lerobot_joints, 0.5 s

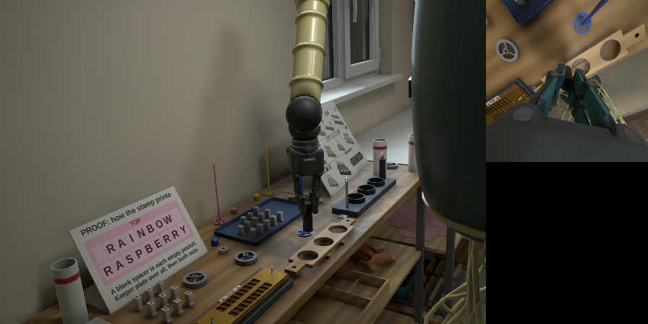R joints 121 36 17 136 65 36 -22, 461 -238 132, 1 1 -100, -88 -48 -1, 17. Torso joints 801. Camera 140 784 558, 42 -87 -27, -91 -41 -8
{"j1.pos": 120.8, "j2.pos": 35.6, "j3.pos": 17.4, "j4.pos": 136.4, "j5.pos": 65.3, "j6.pos": 35.7, "j7.pos": -21.6, "grip.pos": 15, "t1.pos": 801.0}

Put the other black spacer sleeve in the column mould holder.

{"j1.pos": 135.3, "j2.pos": 36.3, "j3.pos": -5.0, "j4.pos": 139.2, "j5.pos": 63.7, "j6.pos": 23.6, "j7.pos": -52.4, "grip.pos": 8, "t1.pos": 801.3}
